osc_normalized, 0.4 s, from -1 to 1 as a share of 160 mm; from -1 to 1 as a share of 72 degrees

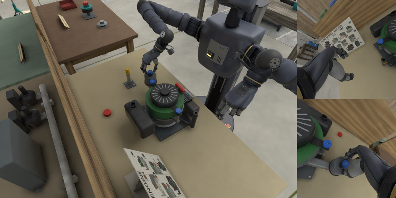R 449 -195 942, 0 0 -100, 94 -33 0, 33, tips 16 23 125, 24 71 125, 6 71 126, -10 40 66, -22 39 59. L 461 300 1072, 0 0 -100, -100 1 0, 63, tips 15 -8 124, 24 -85 125, 6 -85 125, -10 -40 66, -21 -39 60. Base. Camera 932 450 1639, -37 -53 -76, -78 62 -4

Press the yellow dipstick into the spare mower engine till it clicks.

[-0.005, -0.010, -0.005, 0.002, -0.001, 0.217, 0.62, -0.008, 0.067, 0.000, 0.000, -0.068, 0.000, 0.000, -0.039, 0.002, 0.000, 0.000, 0.000, 0.000, 0.000, 0.000, 0.000, 0.000, 0.000, 0.000, 0.000, 0.000, -0.30, 0.000, 0.000, 0.000, 0.000, 0.000, 0.000, 0.000, 0.000, 0.000, 0.000, 0.000, 0.000, 0.000, 0.000, 0.000, 0.000, 0.000, 0.000]
